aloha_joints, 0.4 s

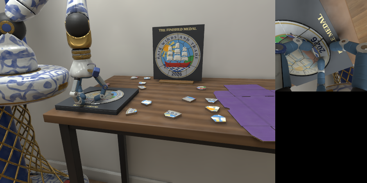R joints -40 43 -56 133 63 39 90, 388 -53 21, 0 -1 -100, -90 -43 0, 43, tips 0 -30 132, 25 14 132, -25 15 132. Torso joints 540. Base. Camera 738 -608 246, -27 91 -30, 96 27 -5
[-0.692, 0.751, -0.982, 2.315, 1.105, 0.677, 1.566, 0.30, 0.000, -0.030, 0.132, 0.025, 0.014, 0.132, -0.025, 0.015, 0.132, 0.540, 0.000, 0.000, 0.000]

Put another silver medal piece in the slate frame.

[-0.702, 0.743, -0.995, 2.316, 1.090, 0.683, 1.577, 0.34, 0.000, -0.031, 0.132, 0.028, 0.015, 0.132, -0.028, 0.016, 0.132, 0.540, 0.000, 0.000, 0.000]
